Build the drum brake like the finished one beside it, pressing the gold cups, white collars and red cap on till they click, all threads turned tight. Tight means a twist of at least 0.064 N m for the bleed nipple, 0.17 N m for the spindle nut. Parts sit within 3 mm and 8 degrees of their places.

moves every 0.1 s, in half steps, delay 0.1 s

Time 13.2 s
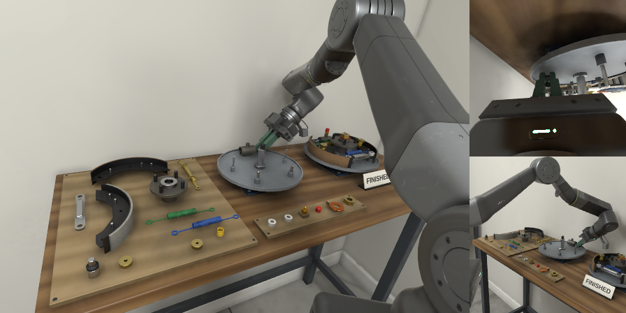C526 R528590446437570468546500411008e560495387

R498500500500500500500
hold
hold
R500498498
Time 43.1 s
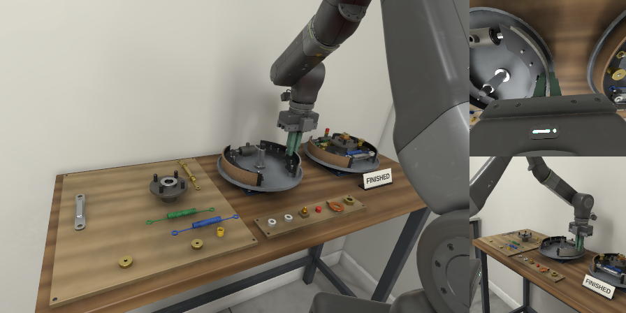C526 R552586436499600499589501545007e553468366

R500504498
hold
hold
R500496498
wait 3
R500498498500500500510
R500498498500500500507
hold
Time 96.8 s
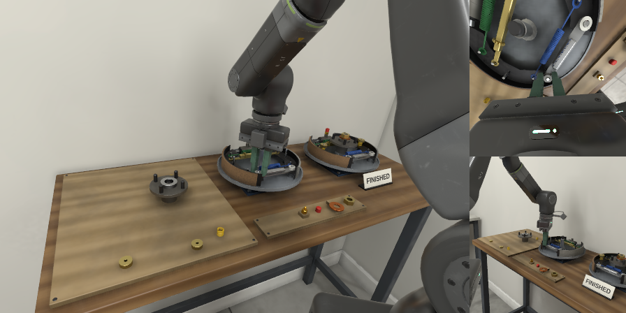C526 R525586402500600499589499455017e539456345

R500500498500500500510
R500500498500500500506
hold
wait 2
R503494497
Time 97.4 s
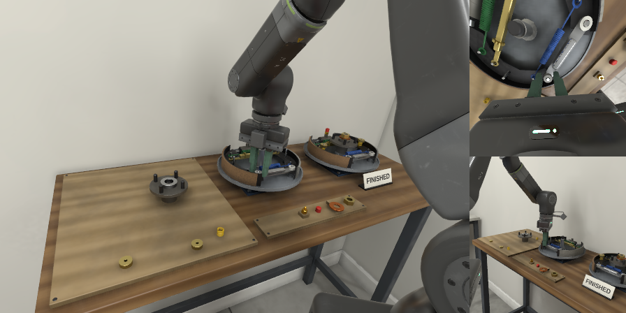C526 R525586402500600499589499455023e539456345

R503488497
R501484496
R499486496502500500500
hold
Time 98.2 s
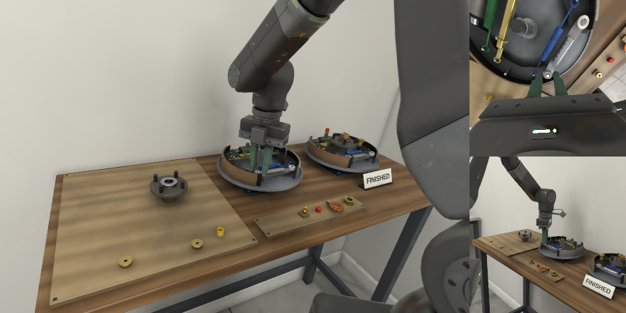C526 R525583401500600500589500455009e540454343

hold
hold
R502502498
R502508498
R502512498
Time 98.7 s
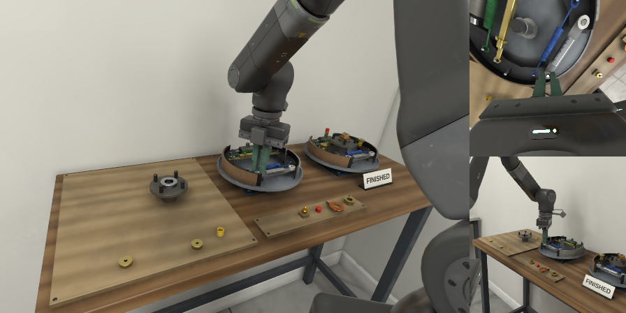C526 R525584401500600500589500455009e540455344

R502514498
R502518498
R502526498
R502528498
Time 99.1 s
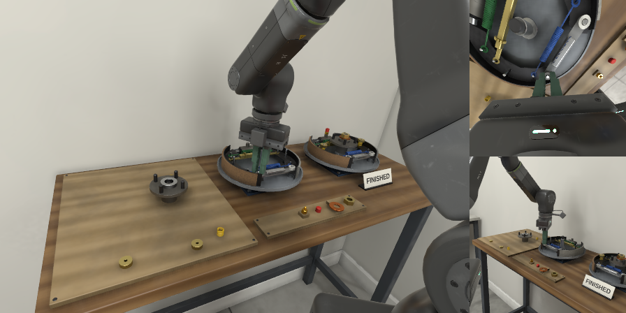C526 R525584401500600500589500455009e539455344

hold
hold
R501500494500500500500
R497474487
R485460466
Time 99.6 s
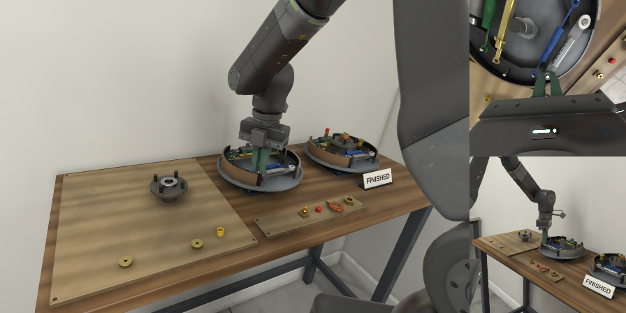C526 R525584401500600500589500455009e540454342

R472462434502502500514
R460482405500504500500
R450496386500506500500
R444512378500506500500
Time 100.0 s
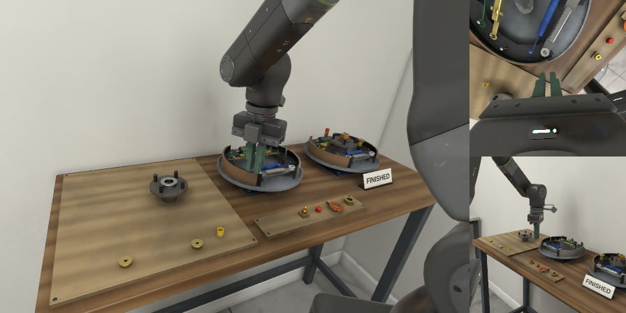C526 R516578382500600501588500452009e539448328

R446526379500504502500
R454546395500504502500
R466558416
R479548450
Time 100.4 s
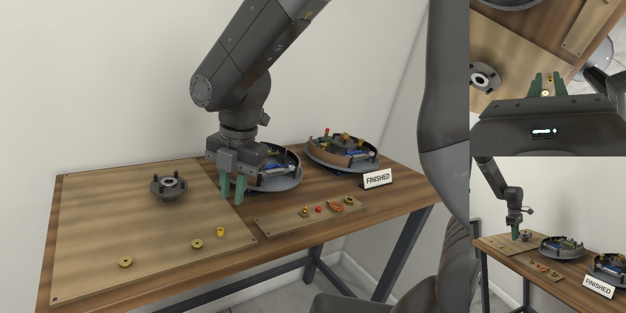C526 R506586361500600501587500450023e530448320

R491530477
R499514494498502502500
hold
hold
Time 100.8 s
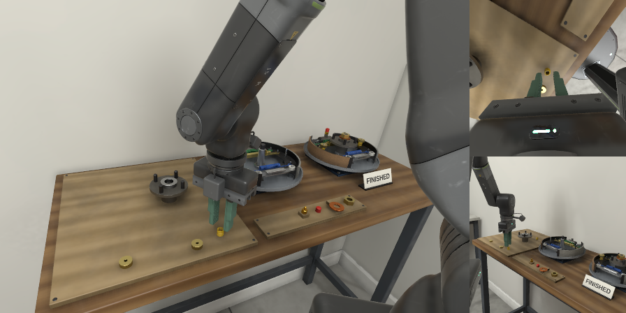C526 R504592356500600500586500449023e526450321

hold
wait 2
R500500502
hold
hold
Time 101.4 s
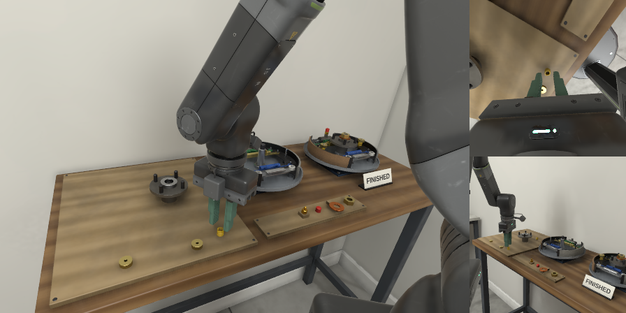C526 R503592357500600500586500449023e526450322

hold
R504514501
R504526501
R502524498
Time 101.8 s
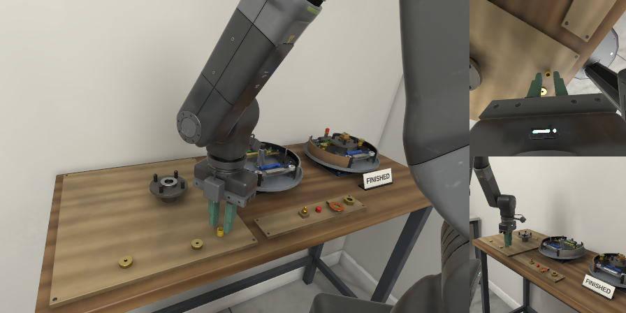C526 R504595357500600500586500449023e524452323

R502512498
hold
hold
R502500500500498500477
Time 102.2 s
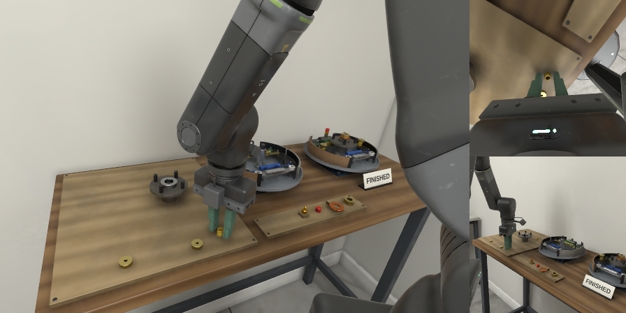C526 R504596357500600500586500449023e523453324

hold
hold
hold
hold
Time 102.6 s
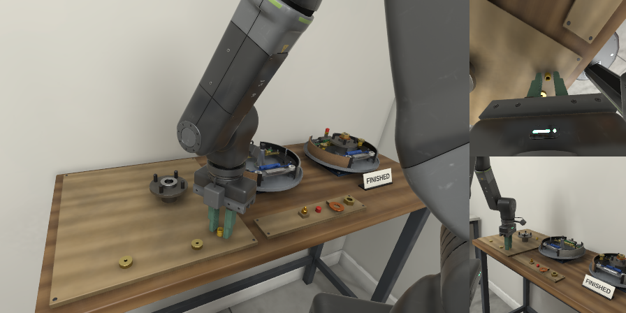C526 R504596357500600500587500450013e522453324

hold
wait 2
R502486500
R505468505
R517438526500506500500
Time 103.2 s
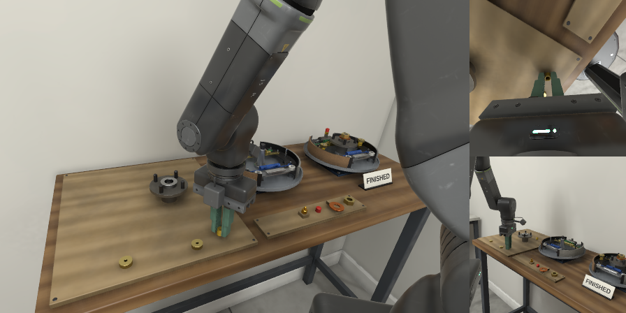C526 R504593357500600500587500450013e525451323

R531414552500512500500
R549408583500518500500
R560418606500522500500
R565448618500524498500
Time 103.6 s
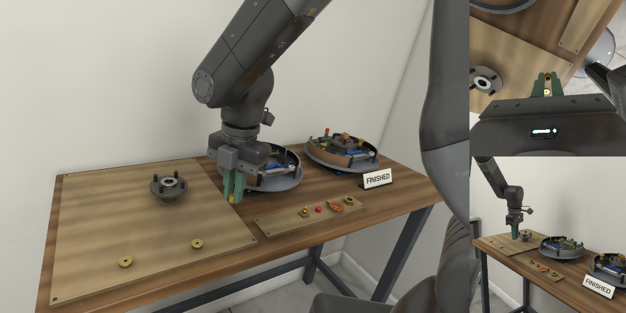C526 R512576371499600500581501441013e542445322

R569476620500526498500
R570494623500526498500
R570500623502526498500
R570502623502526498500
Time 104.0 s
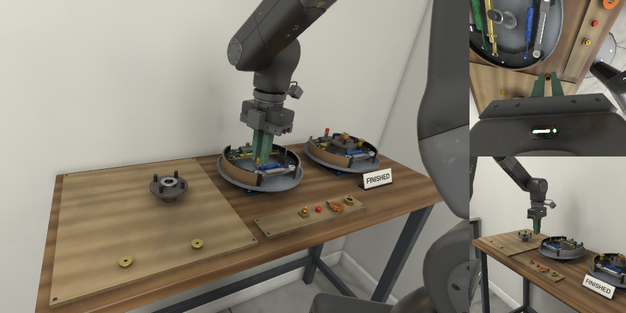C526 R527571398500600499568500426013e546449336

R569502620500526500500
R567502618500524500500
R563504609502524498500
R549514583502518498500
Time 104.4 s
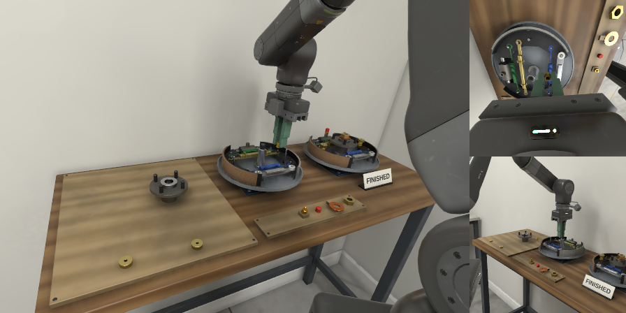C526 R542571424499600499553500415013e551457353

R531522554502512500500
R515526526
R506524508
R500512498
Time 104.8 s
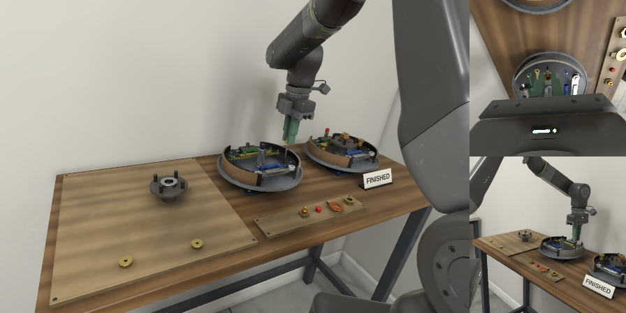C526 R548577435499600500546500411013e552463360

hold
R500500498
hold
hold
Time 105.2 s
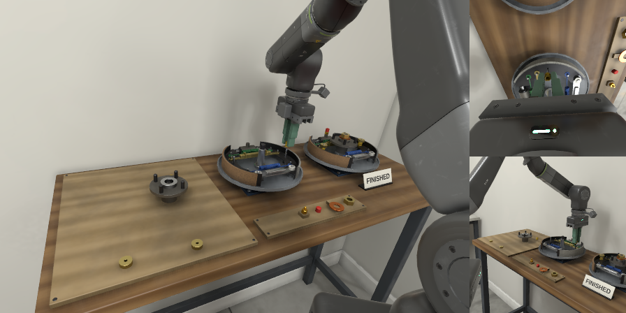C526 R548577434499600500546500411013e552463360

hold
R500500498498500502500
R500504498
R502508498
R502510498
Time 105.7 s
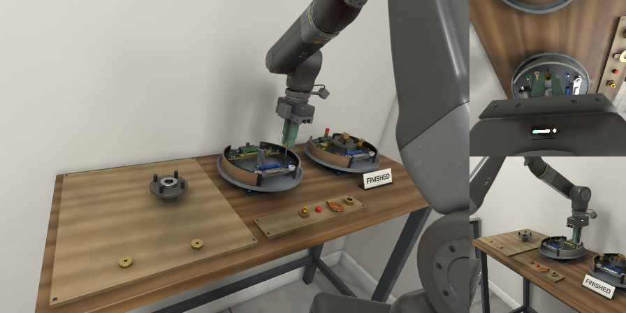C526 R548579435499600499546500411013e552464361

R500510498
R500510498
R500508498
R503510497
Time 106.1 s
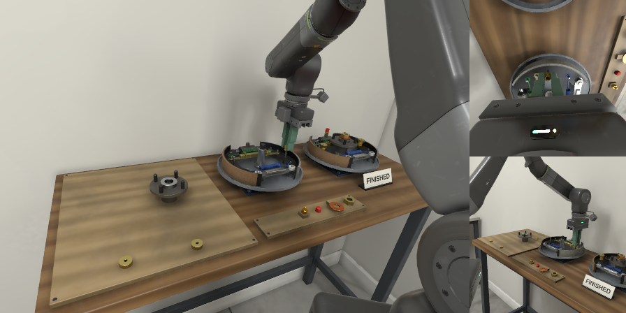C526 R548581435499600499546500411013e551465362

R503510497
R500510498
R500510498
R500510498
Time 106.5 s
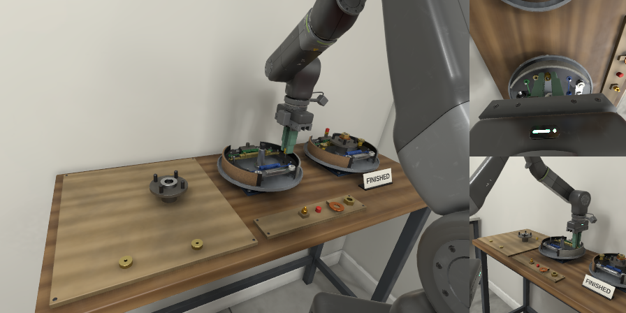C526 R548583435499600499546500411013e551466364

R502508498
R502508498
R500506498
hold
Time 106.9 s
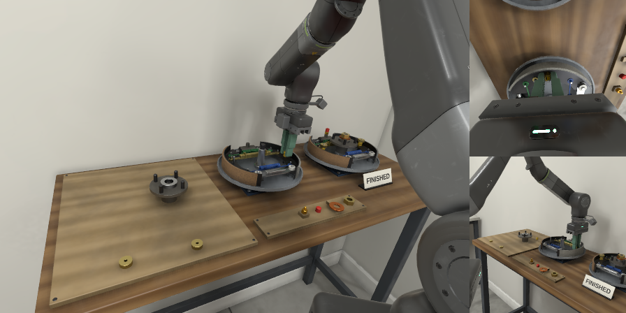C526 R548586435499600499546500411013e551467364

hold
R501500496500500500510
R501500496500500500507
hold
hold
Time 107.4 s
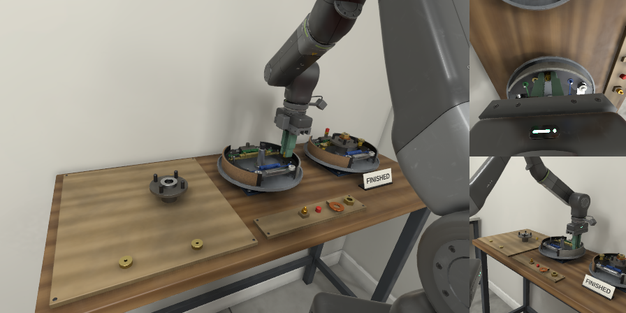C526 R548586434499600499546500411023e551467364

hold
hold
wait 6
R501486496
R497470493500498500500
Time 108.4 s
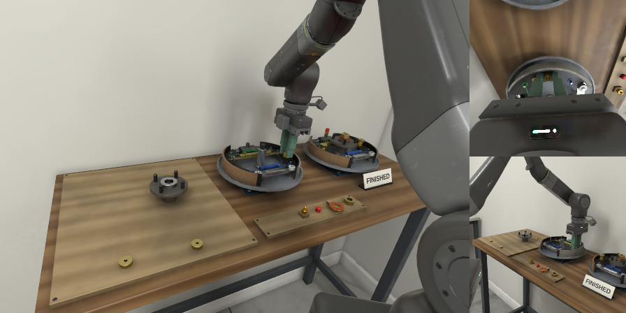C526 R548585434499600499546500411020e551466364

R487446476500488500500
R475430455500478500511
R457444427502464500500
R442470405502450500500
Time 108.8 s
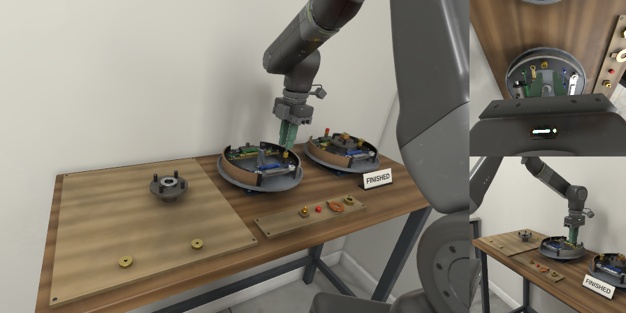C526 R542573425499600500560500420020e550457352

R435488391500444500500
R432496386500442500500
R430498385500440500500
R430498385500440500500
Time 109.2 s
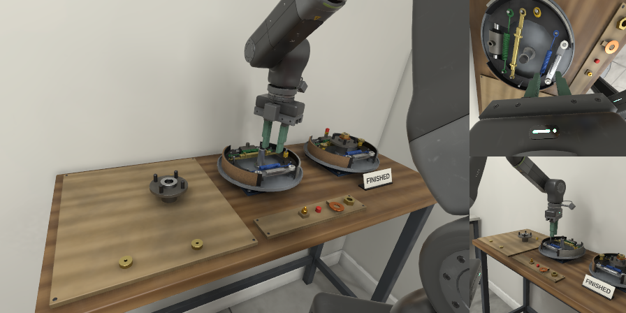C526 R528572404500600500586500449031e545449336

R432498386500442500500
R432502386500442502500
R430512385500442502500
R430524385498440500500
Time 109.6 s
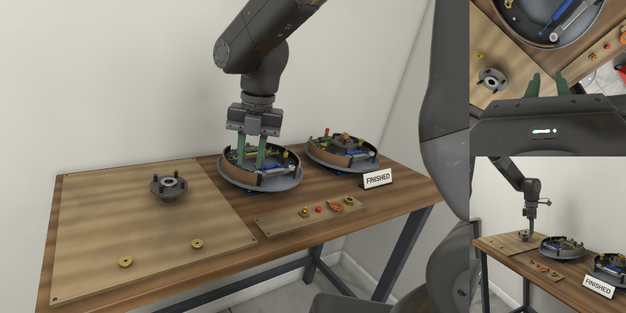C526 R513572379500600501600500492031e541445322

R431546388498442500500
R434566393500444502500
R445574409500452502500
R458570431500464500500
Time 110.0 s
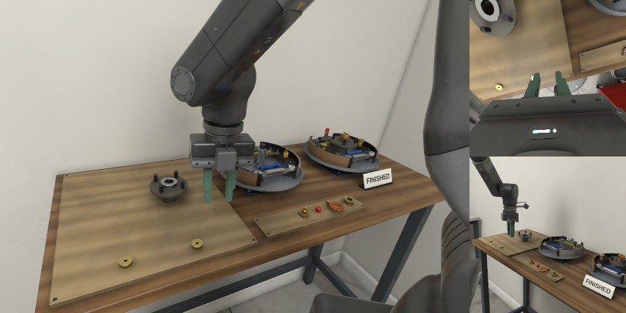C526 R498583355500600501594500535031e528448316

R476550460498480500500
R491526484498492502500
R499510496
hold
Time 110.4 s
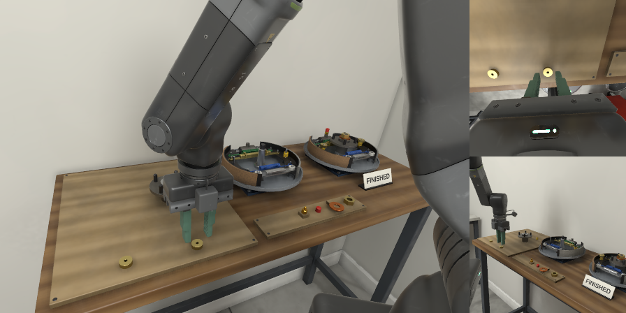C526 R493593348500600500588500547031e521451316

hold
hold
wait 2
R502500502
hold
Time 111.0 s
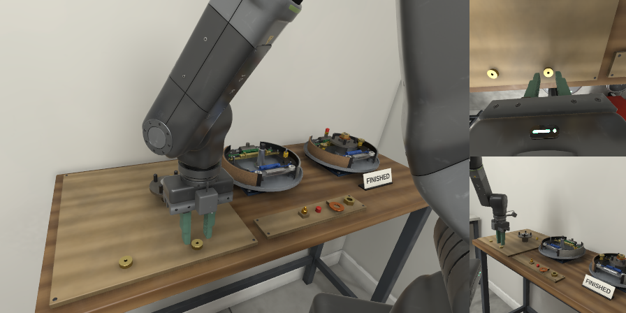C526 R493593348500600500588500547031e520452316

hold
hold
R502514500
R504526501
R504524501
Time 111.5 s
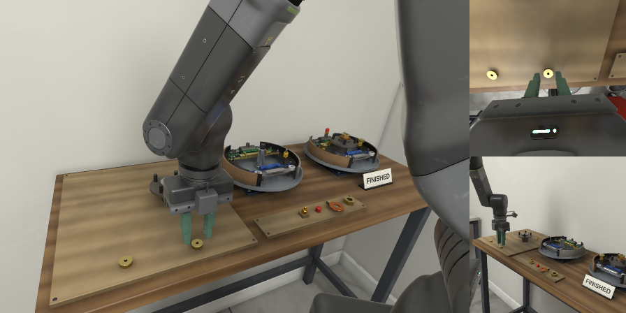C526 R493595348500600500588500547031e518453318

R502512498
R502504498
hold
hold
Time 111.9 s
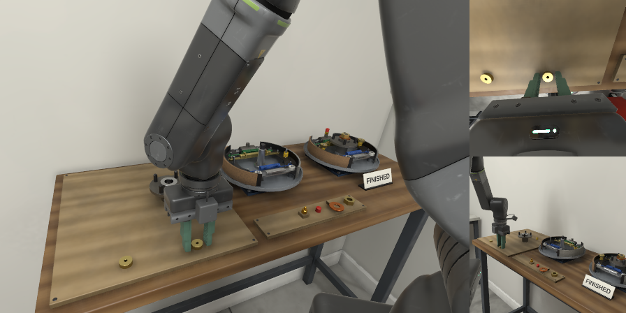C526 R493598348500600500588500547031e516455318

R502498500500500500469
hold
hold
hold
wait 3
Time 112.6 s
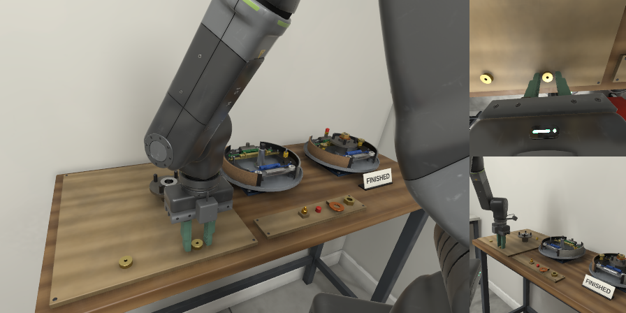C526 R493598348500600500588500547021e517454318

hold
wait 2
R502486500
R506468508
R518438527
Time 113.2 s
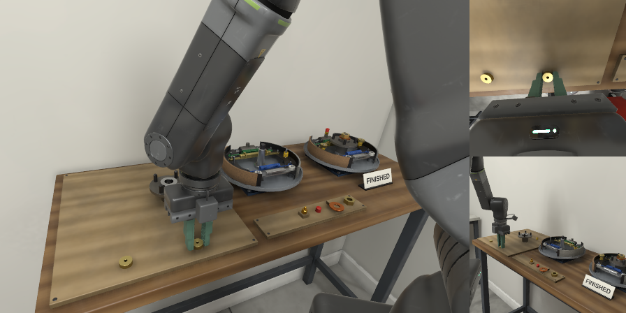C526 R493596348500600500588500547020e520452317

R534416551
R552418579
R567436603
R572464615
